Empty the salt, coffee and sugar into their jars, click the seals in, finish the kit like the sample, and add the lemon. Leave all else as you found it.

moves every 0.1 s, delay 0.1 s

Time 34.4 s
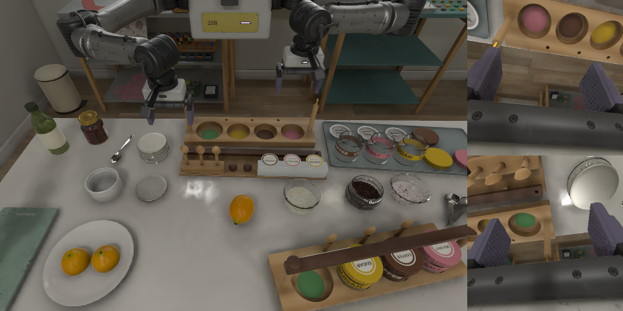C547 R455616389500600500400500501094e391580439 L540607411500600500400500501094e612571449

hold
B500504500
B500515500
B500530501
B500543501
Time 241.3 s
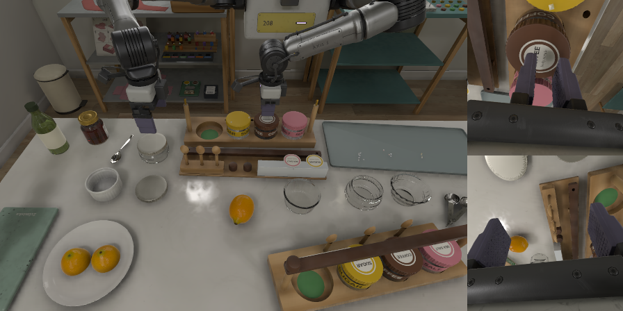C547 R446608382500600500505500600094e419555458 L522632419500600500501500600022e599558429

L500508496
L500515498
L500517500e496507499
Re501497500 L500514501
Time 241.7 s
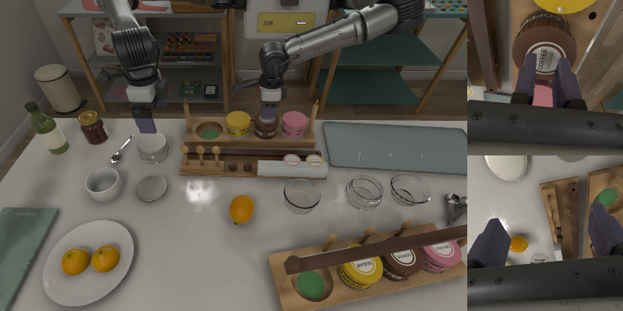C547 R446608382500600500505500600094e419555458 L522635418500600500501500600022e599560428

L500510501
L500508501
hold
hold
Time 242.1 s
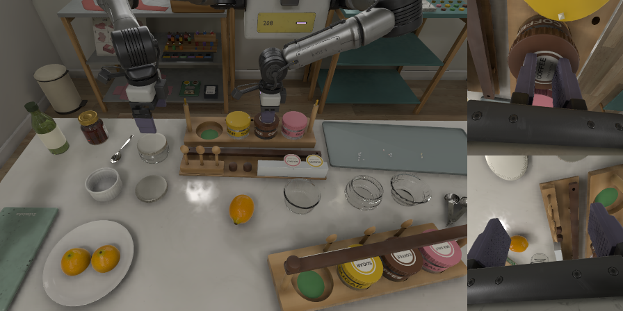C547 R446608381500600500505500600094e419554459 L522638418500600500501500600022e598561428

L500504500
L501500499
L504494492497501500500
L508489484493501500520
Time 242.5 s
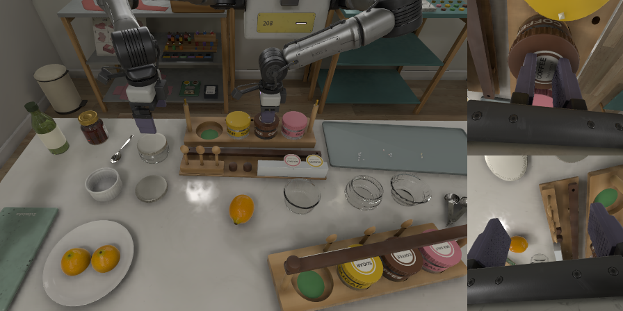C547 R446608382500600500505500600094e419554459 L523638417500600500501500600022e598561428

L513488474488500501500
L517492465484500501500
L521499457480501500500e511489502
L523505454478501500500e510491502
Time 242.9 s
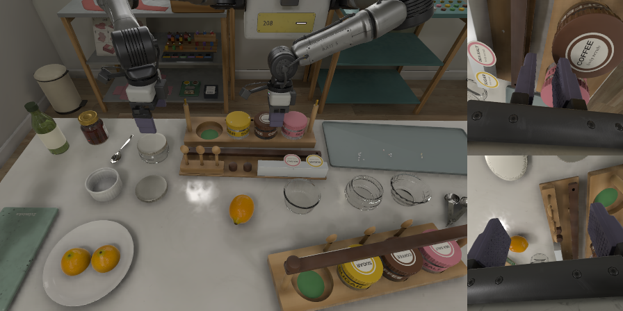C547 R446608382500600500505500600094e419554459 L529634405499598480502520598024e602557429

L521509457480501501500
L517510465484501501500
L512508476489501500500
L508506485492500500500
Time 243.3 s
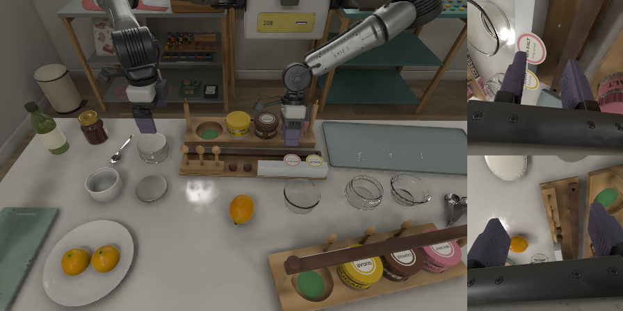C547 R446608382500600500505500600094e419554459 L537638388498589455504545589042e606556429

L504504492
hold
hold
hold
hold
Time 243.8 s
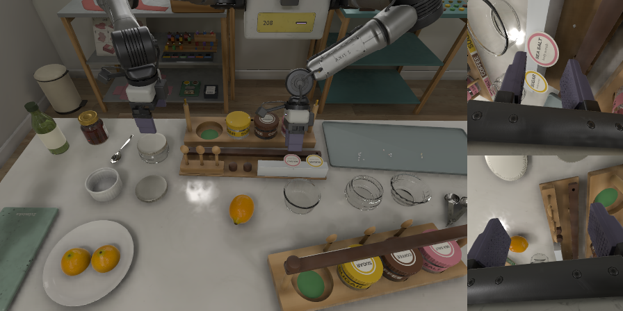C547 R446608382500600500505500600094e419554459 L539639385498587450503550587042e607557429

L500505497
L499512493
L499516491
L499516490
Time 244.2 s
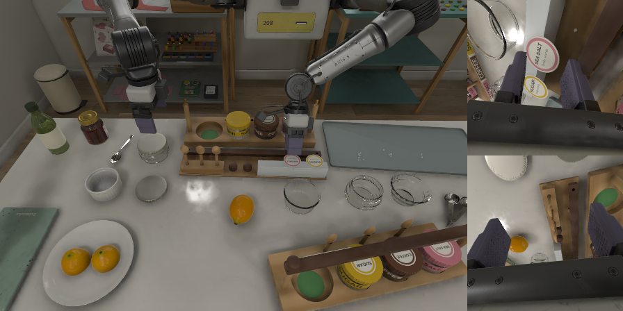C547 R446608382500600500505500600094e419554458 L539642383498587450503550587042e606559428

L500514492
L500510494499500500500e495506499
hold
hold
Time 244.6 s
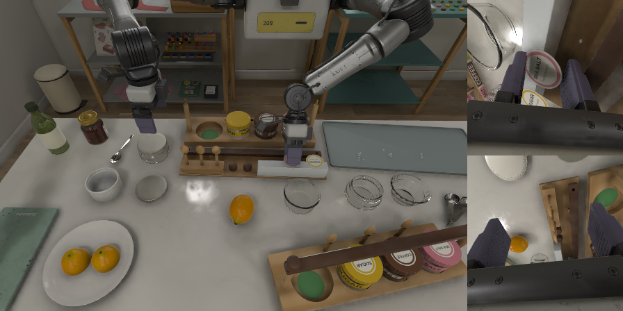C547 R446608382500600500505500600094e419554458 L539648380498586450503550586042e604564427

hold
L501500500500500500488
hold
hold
hold
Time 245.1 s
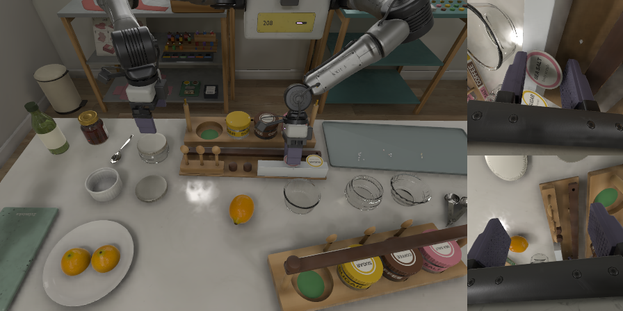C547 R446608382500600500505500600094e419554459 L539647380498586450503550586037e604564427

L499499500500500501488
L500498501
L500498502500500500486
L500497503
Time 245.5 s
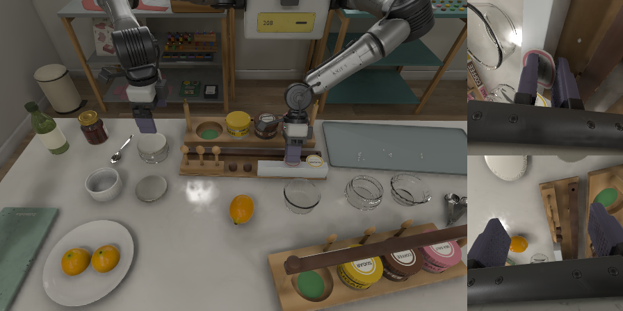C547 R446608382500600500505500600094e419554459 L539647380498586450503550586018e605564427

L500497505500500500490
L500497504
L500497503
hold
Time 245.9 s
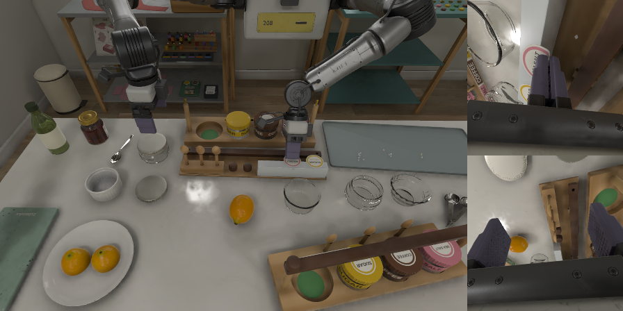C547 R446608382500600500505500600094e419554459 L539646382498586450503551586000e605562428

hold
L500500500
hold
hold
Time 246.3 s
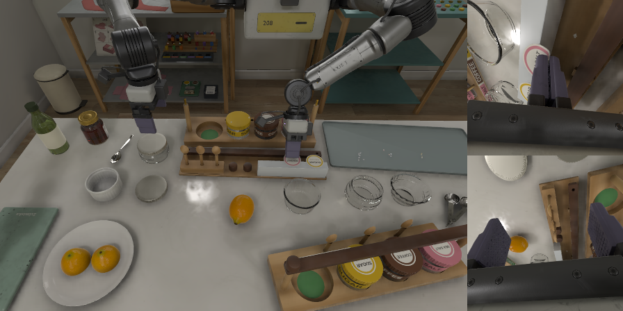C547 R446608382500600500505500600094e419554459 L539645382498586450503551586000e606562428

L500494500
L500486500
L500474501
L501465505e506474506
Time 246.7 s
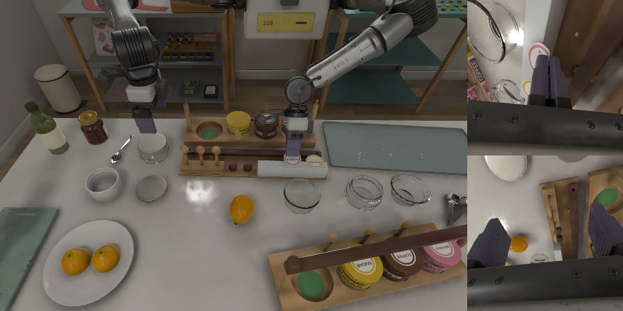C547 R446608382500600500505500600094e419554459 L539642382498586449503551586000e606560428

L504462517497500500500
L506465530493500500500
L508472541491499500500
L509476547490499500500
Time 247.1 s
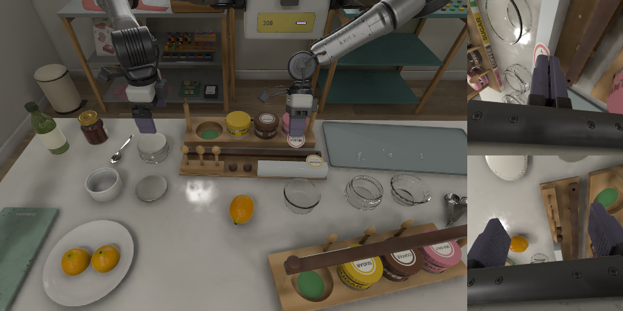C547 R446608381500600500505500600094e419554459 L540627389498584445503555584000e610548431

L510479549490499500500e503474511
L510483548490499500500
L507499539492499500500
L504516527494499500500
